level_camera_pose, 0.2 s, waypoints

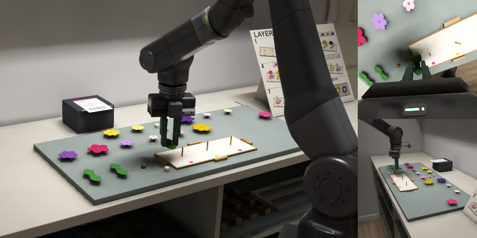R 3 523 1289, 0 100 -1, 96 1 27, 19. Base. Camera 597, 2 34 94, 100 -5 0
R501631572500600499596501527019 B500500500

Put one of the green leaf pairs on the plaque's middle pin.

R510631579500600500599499511016
